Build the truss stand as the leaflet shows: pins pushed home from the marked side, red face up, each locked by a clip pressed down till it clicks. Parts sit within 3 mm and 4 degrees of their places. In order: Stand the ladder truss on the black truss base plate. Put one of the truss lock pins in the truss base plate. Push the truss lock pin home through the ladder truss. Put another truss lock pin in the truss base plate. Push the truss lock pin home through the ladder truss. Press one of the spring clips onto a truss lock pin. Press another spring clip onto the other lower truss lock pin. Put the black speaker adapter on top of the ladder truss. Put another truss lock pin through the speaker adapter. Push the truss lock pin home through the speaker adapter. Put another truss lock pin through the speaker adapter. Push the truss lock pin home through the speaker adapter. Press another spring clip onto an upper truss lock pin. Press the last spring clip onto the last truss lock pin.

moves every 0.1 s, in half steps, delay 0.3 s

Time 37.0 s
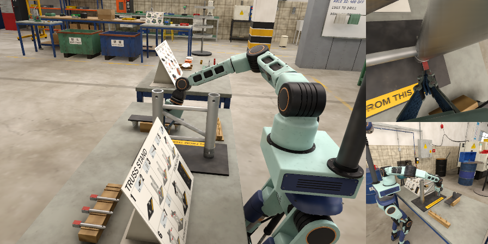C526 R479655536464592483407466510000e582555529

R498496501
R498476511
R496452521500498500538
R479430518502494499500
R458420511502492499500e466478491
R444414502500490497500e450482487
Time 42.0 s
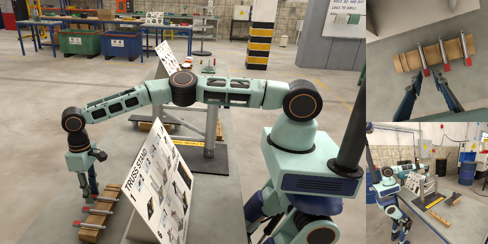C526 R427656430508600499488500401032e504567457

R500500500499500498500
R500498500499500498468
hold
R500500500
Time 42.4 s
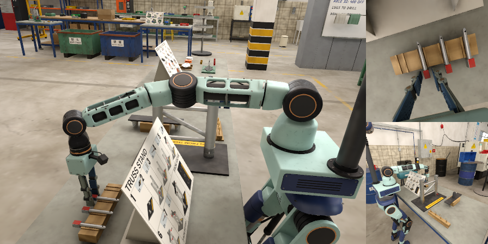C526 R428658430508600499488500401032e504569457

hold
hold
hold
hold
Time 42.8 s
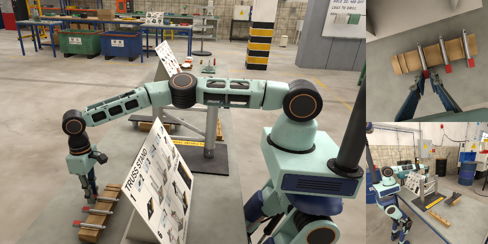C526 R428658430509600499488500401015e503569456

hold
R501472502
R506440508
R518408521
R533394533e523426568
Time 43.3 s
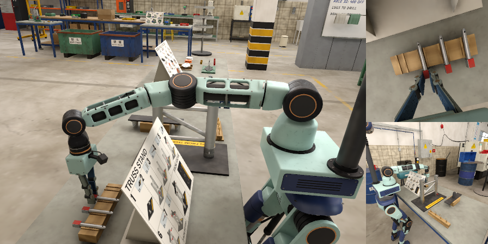C526 R428658430509600499488500401014e503569456

R539382541e530424570
R540378543
R540380540
R540380540
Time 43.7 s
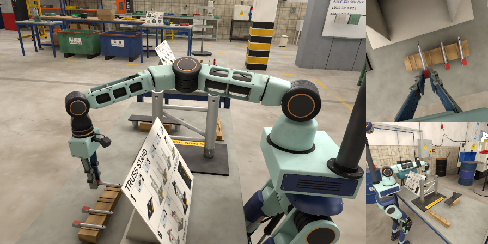C526 R431641434508600499488500401014e507556466

R541382541e538436534
R542386546e543442533
R547394555499504496500e551442534
R554400565500508497500e556442538
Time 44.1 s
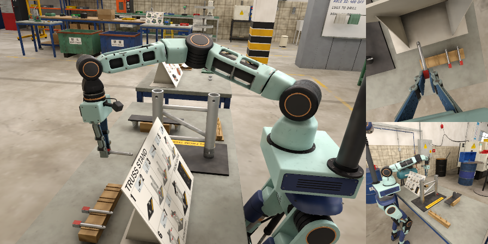C526 R440615443508600499488500401014e516538478

R561412577500510497500e566448548
R565430589499512498500e571456551
R568452597498516497500e578466554
R570470603499520496500e580474553
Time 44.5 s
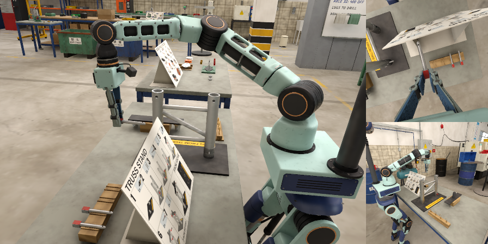C526 R451592455508600499486500401014e527525486

R572486609500522497500e583480553
R572502609499524498500e585488549
R573514610499524498500e582494546
R570518610500524497500e579500541
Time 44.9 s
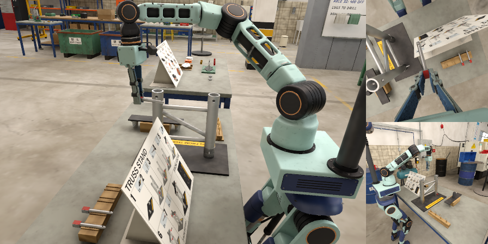C526 R466581475509600498474500403014e545517498

R569518608502524499500
R568520607500524500500
R570520610499524498500
R570522610500526497500
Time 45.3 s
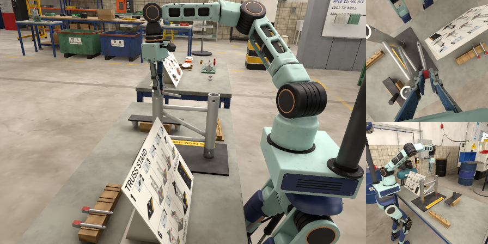C526 R482583499508600495457499410014e563515508

R570524605502526499500e558514521
R572530601502528499500e557520522
R572546596500532500500
R572560589502536499500
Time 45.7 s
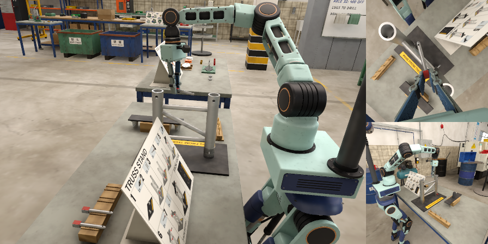C526 R497587522508599493441499419014e578516513

R569576571502538499500
R565588556502542499500
R560600540503544500500e546534518
R555608526501544502500
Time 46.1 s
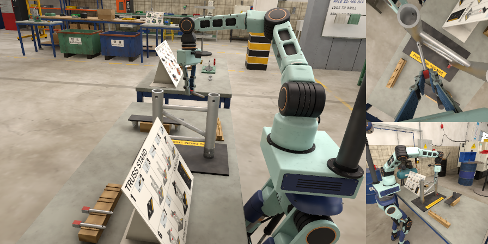C526 R513597543506599492423499436014e590521518

R550616510500544500500
R544620499500546500500
R541622494503544500500e530538513
R540614493501542502500e525542514
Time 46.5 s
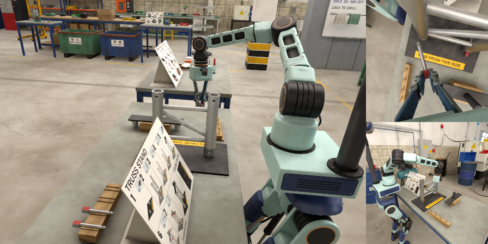C526 R526619552503600491407500463014e600528521

R533596490500536500500e517534510
R525576486500528500500e510526507
R514544482500516500500
R506516478500508500500
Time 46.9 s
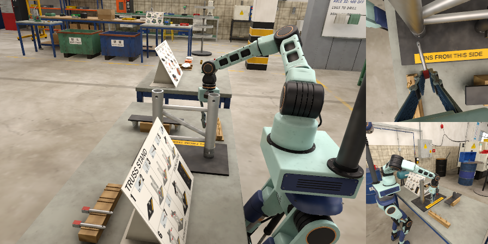C526 R536645552500600491400500496014e606536524

R501502482
R498500491
R499500496
hold
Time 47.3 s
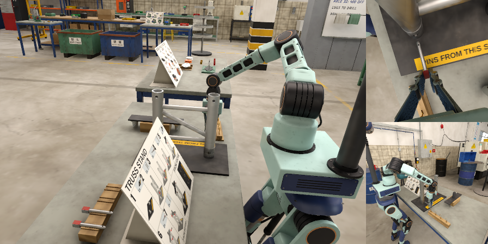C526 R539656548499600490401500511014e608539525

hold
R500498500
hold
hold
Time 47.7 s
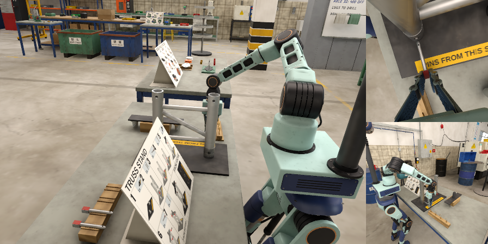C526 R539656547499600491401500511014e607539525

hold
R499502488
R500502477
R498502471500498500500
R497500470
R497500462
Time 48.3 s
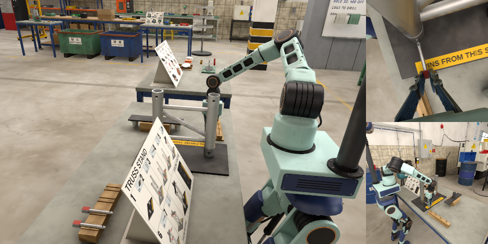C526 R539656545499600490401500511014e607538525

R496500455e500490497
R496500455
R498500464497500500500
R498498481
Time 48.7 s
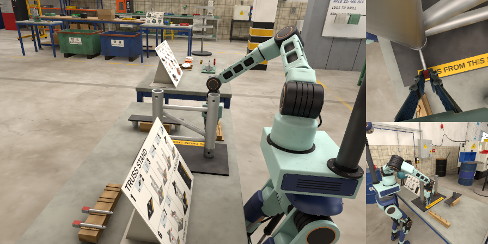C526 R538657538499600491401500510014e607535524

hold
hold
R500500500
R500500500500500500515
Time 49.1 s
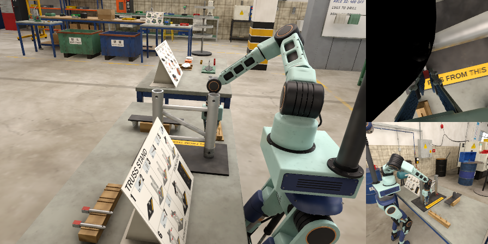C526 R538657531499599490400500510014e606534523

hold
hold
hold
hold
R500502510496500501500
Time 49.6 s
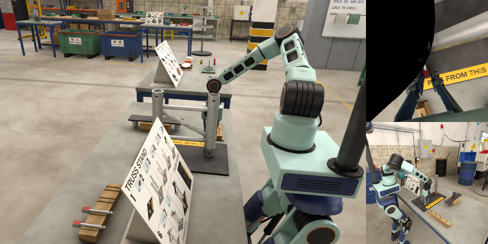C526 R538657531499599490400500510025e606534523

R501502522491500502500
R503500528487500502500
R503500528485500504500
R503500520490500507500
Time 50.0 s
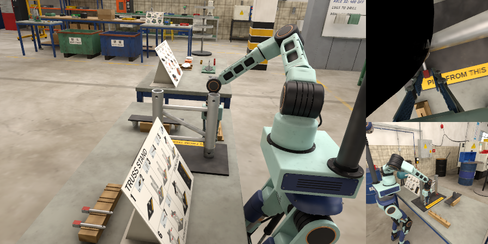C526 R538657532499599489400500510029e607535524

R503500510496500511470
R502498503498500514500
R502498503498500517500
R502498503498500517500
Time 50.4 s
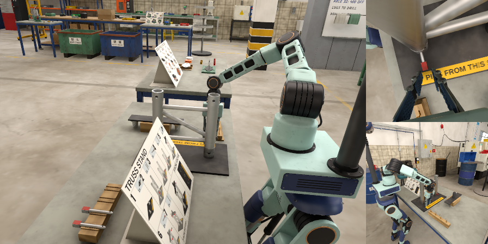C526 R538657538496598480401498510029e610541525

R501498502496500515500
R501498494
R500498487500500503500e515506496
R499498478e509496496
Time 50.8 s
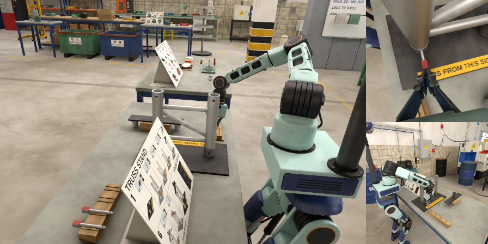C526 R539656538485596478401487510000e619544524

R498498474
R498498474
R498498477
R500498483
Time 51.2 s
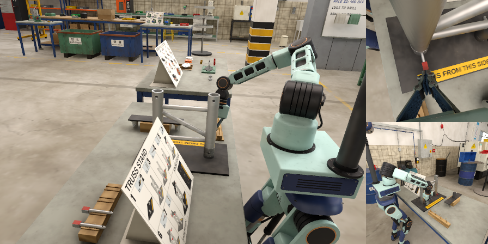C526 R539656536481596477402483510000e622545523

R500498490
R499500496
R499500498
hold
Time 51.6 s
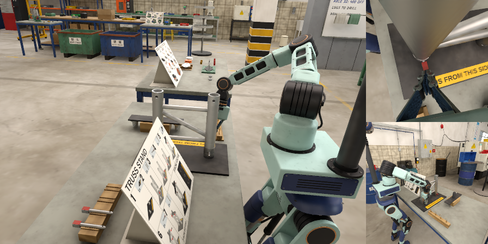C526 R538655531481596477402483510000e622542522

hold
R501478512500502500500
R502458523500504500534
R504456532501514502500
R506468538501526504500
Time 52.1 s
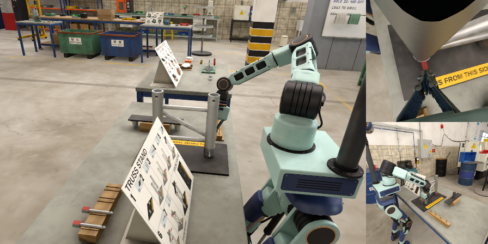C526 R538655531481596477402483510000e622542522

R506478541502534506500e526488485
R507482540504536505500e524486485
R508484537502536503500
R508484537501536504500
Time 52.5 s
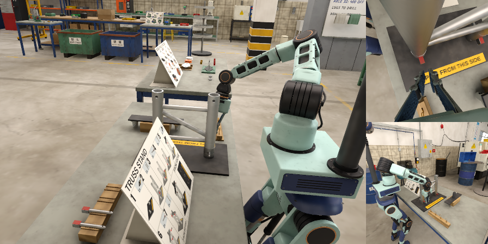C526 R539647537477595480404481520021e625538520

R509486538502536506500
R509486538504536505500
R510486540502536503500
R511486537502536503500
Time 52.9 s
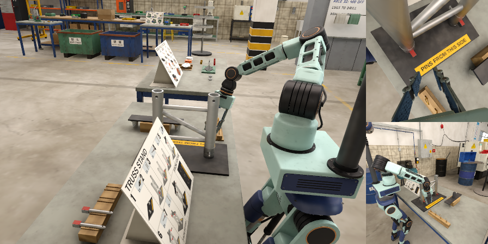C526 R541643545470595489414478545040e629534516

R512486539504536505500
R515486539505536504500
R516488541504536502500e495474486
R516488541502534503500e494478489
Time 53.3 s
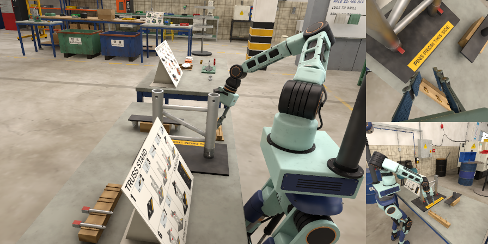C526 R543640554465594500429474566040e630529513

R521490544504536505500e492474489
R522492546504536505500e484472489
R525494544504536502500e480474490
R528496547504536502500e478474491
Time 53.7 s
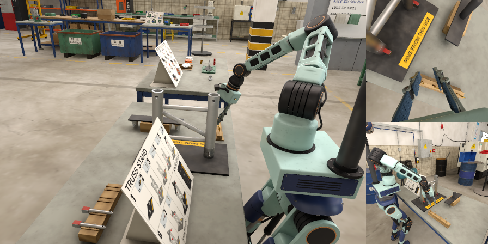C526 R547638562464593511450471581040e629523510

R531498547505536504500
R535500549505536504500
R537500549504534502500
R534504545502530503500
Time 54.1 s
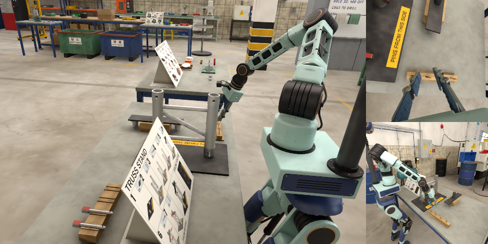C526 R552636572467591524475467591040e626518508

R521514537501522502500
R508522527503512500500
R498522517
R496518508502502499500
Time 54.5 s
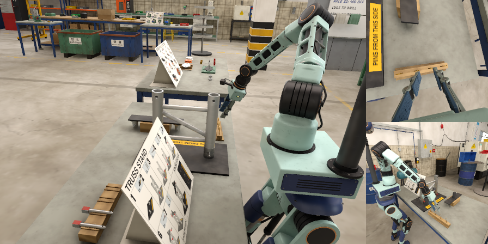C526 R560636582471590534499464593040e620515508

R498510504
hold
hold
hold
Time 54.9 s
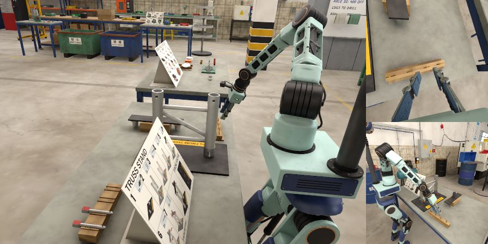C526 R560641586473589536504463593040e616516511

hold
R496514505500500500494
R493528510
R489534516
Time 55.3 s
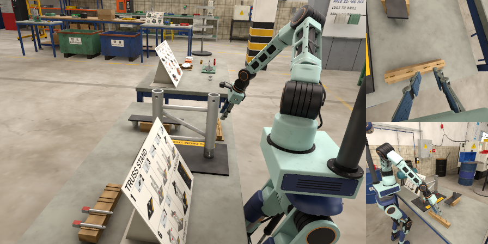C526 R560641587473589536504463593040e615516512

R490532517
R491526512
R496518508
hold
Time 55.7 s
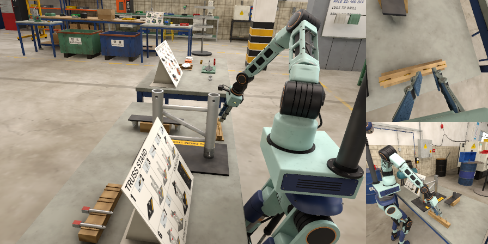C526 R559647589473589536504464593034e613520515

hold
hold
R500500500500500500466
hold
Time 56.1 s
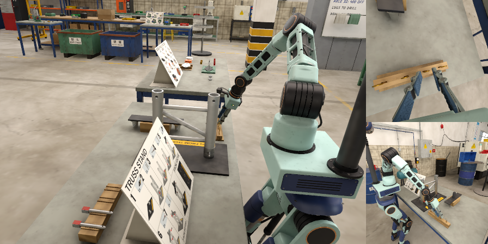C526 R558650591473589536504463593034e611523517

hold
hold
hold
hold
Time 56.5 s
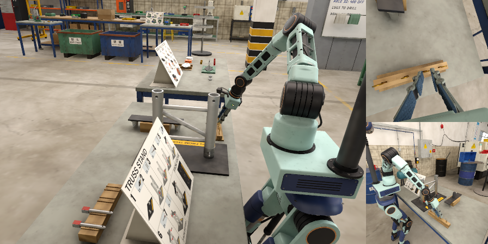C526 R558650590473589536504463593020e611523517

hold
hold
R500474500
R497444500500502500500
R485422494499510498500
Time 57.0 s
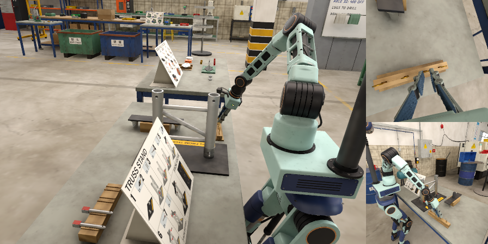C526 R558650590473589536504463593019e611523517

R470416487499520498500
R454412482500528500500e438428454
R445412477498532501500e427430450
R443414471498534501500e422434443
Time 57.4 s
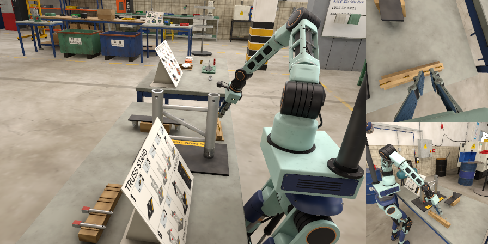C526 R557640590474589537507463593019e611517513

R441416465499534498500e427440440
R442420456500534497500e436450438
R440426450500532500500e444458439
R439432443500530500500
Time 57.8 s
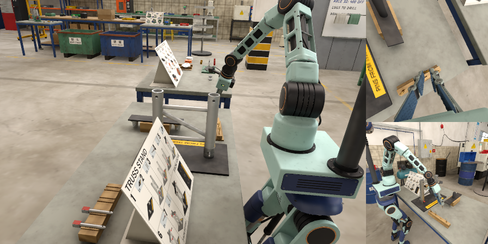C526 R545621585482589542529464589019e596501502

R442436436499528498500
R441442429499524498500
R442450423500522500500
R446458418500520500500
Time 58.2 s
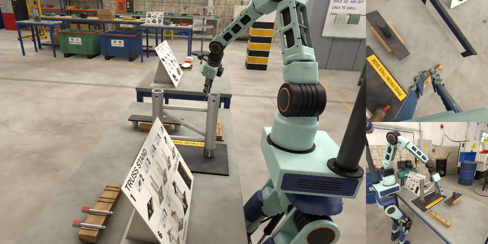C526 R532604574493589545549464579019e583491488

R448464414500518500500
R450470410497516500500
R450474407497514500500e487492472
R450474407500514500500e486496475
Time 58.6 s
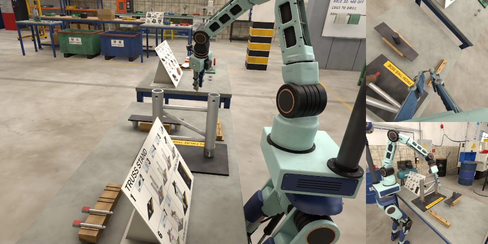C526 R520593558501589546562464570019e576486477

R449474406500514500500
R449476406499514498500
R446480405499514498500
R446492408500518500500
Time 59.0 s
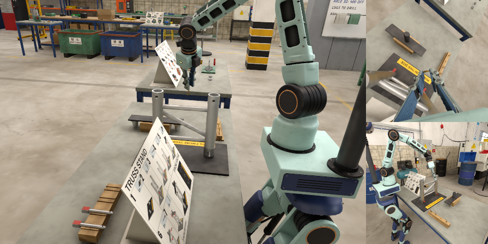C526 R508586538506589545570464562019e573484469

R444504412500522500500
R440526417498528501500
R440548427498532501500
R445572447500534500500e410556527
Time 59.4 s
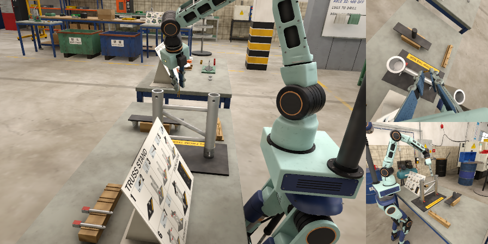C526 R497582517511589544576464553019e566485465

R451586465500534500500
R458600484500536503500
R464604495500534503500
R471604504500532503500
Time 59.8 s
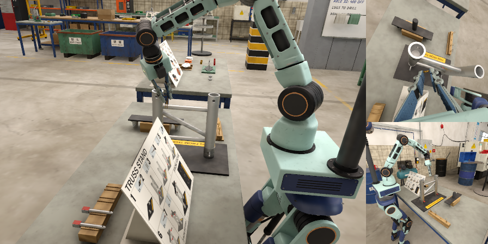C526 R484592502521589540587464534019e549494469

R476604511500530503500e442576526
R477602512500528503500e449578526
R478596514500526503500e454578519
R484576515500520503500e468562514
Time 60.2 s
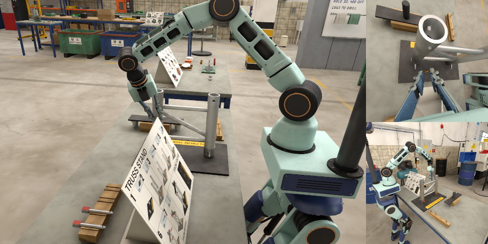C526 R476614500531589533593464510019e531510474

R491550514500510503500e484538512
R496530515500504503500
R499522516
R500512510501500502500
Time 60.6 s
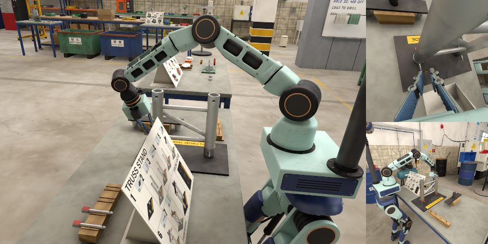C526 R472634503537589525593464492019e521527478

R502508506
R500502503
hold
hold
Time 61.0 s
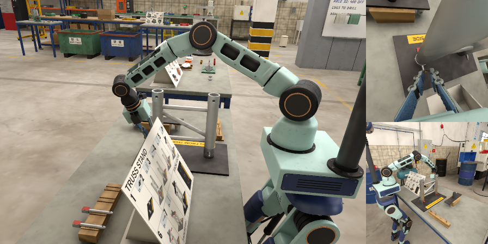C526 R471639506536590525593465490019e520530480

hold
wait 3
R499502498499500498500
R496506495
R498506497
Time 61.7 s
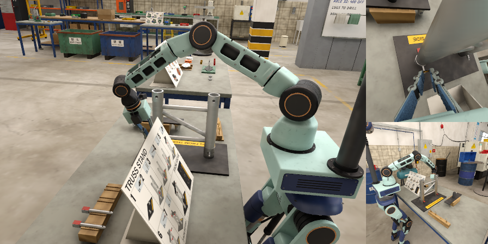C526 R471639506536590525593466490019e520530480

R503504500
R504504502
R502506503
R501506502
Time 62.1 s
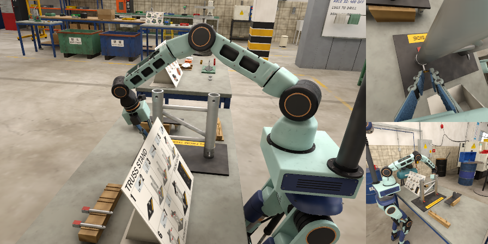C526 R471640506536590525593465491019e519532480

R500506500
hold
hold
hold
